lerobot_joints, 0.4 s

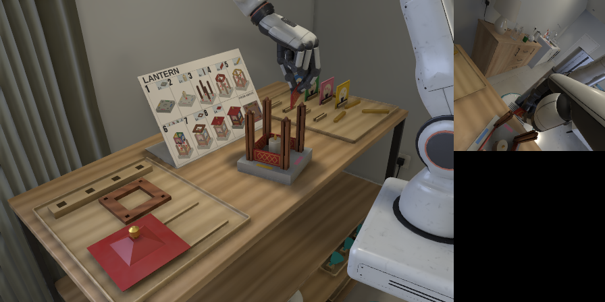R joints 14 19 88 -73 145 98, 454 -169 253, -7 2 -100, -98 -16 7, 0, tips 21 56 177, 34 75 178, 9 76 178, -14 61 79, -31 60 72. Torso joints 474. Base. Camera 70 709 585, 51 -71 -49, -83 -56 -6
{"j1.pos": 13.6, "j2.pos": 18.8, "j3.pos": 88.1, "j4.pos": -72.6, "j5.pos": 145.2, "j6.pos": 98.1, "grip.pos": 0, "thumb_x.pos": 21.5, "thumb_y.pos": 55.8, "thumb_z.pos": 176.5, "index_x.pos": 34.1, "index_y.pos": 75.2, "index_z.pos": 178.2, "middle_x.pos": 8.8, "middle_y.pos": 76.4, "middle_z.pos": 177.9, "ring_x.pos": -14.4, "ring_y.pos": 60.9, "ring_z.pos": 79.3, "little_x.pos": -31.3, "little_y.pos": 59.6, "little_z.pos": 72.3, "t1.pos": 473.9, "forward.pos": 0.0, "left.pos": 0.0, "turn_left.pos": 0.0}

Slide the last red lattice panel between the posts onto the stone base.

{"j1.pos": 14.2, "j2.pos": 18.9, "j3.pos": 89.4, "j4.pos": -69.3, "j5.pos": 144.9, "j6.pos": 101.9, "grip.pos": 0, "thumb_x.pos": 24.2, "thumb_y.pos": 72.6, "thumb_z.pos": 171.1, "index_x.pos": 31.5, "index_y.pos": 66.2, "index_z.pos": 174.6, "middle_x.pos": 8.1, "middle_y.pos": 69.3, "middle_z.pos": 173.6, "ring_x.pos": -14.9, "ring_y.pos": 60.7, "ring_z.pos": 79.7, "little_x.pos": -30.6, "little_y.pos": 59.2, "little_z.pos": 72.6, "t1.pos": 474.0, "forward.pos": 0.0, "left.pos": 0.2, "turn_left.pos": 0.0}
